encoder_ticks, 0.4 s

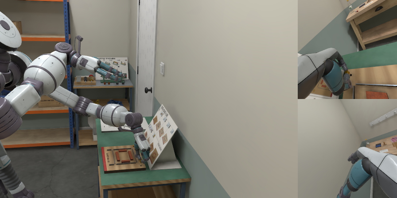R joints 104 54 -61 129 -147 102 -36, 702 -213 1434, 83 35 -43, 39 -92 2, 119, tips 21 -14 152, 30 130 154, 6 130 155. L joints 68 21 -53 73 59 -59 -15, 832 3 864, 1 -1 -100, -63 77 -1, 2, tips 24 -41 133, 27 -72 135, 9 -56 79. Torso joints 523. Base. Camera 887 -1532 1729, -2 95 -30, 100 3 3
3228,2659,1357,3520,374,3207,1635,119,21,-14,152,30,130,154,6,130,155,2818,2289,1440,2879,2717,1374,1879,2,24,-41,133,27,-72,135,9,-56,79,523,0,0,2048

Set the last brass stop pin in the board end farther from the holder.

3228,2659,1357,3520,374,3207,1635,119,21,-14,152,30,130,154,6,130,155,2816,2284,1439,2869,2716,1380,1874,0,25,-47,130,28,-66,133,9,-56,79,523,0,0,2048
